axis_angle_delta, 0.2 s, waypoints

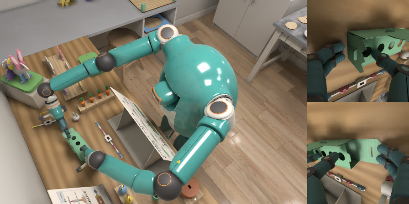R 617 -102 847, -10 51 -86, 18 -84 -52, 74, tips 0 -46 145, 12 45 146, -12 45 147. L 543 68 836, 16 -49 -86, 27 -81 51, 51, tips 0 35 145, 12 -33 147, -12 -33 147. Base. Camera 496 543 1899, -28 -51 -81, -92 38 7

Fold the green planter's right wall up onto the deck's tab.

right position: -0.1 0.0 -0.2; rotation: -0.64 0.56 -0.52 0.1; gripper: 7.3; thumb: 0.0 0.0 0.0; index: 0.0 0.0 0.0; middle: 0.0 0.0 0.0
left position: 0.0 0.0 -0.2; rotation: 0.60 0.80 -0.04 0.2; gripper: 5.0; thumb: 0.0 -0.1 0.1; index: 0.0 0.0 0.0; middle: 0.0 0.0 0.0
base: 0.0 0.0 0.0
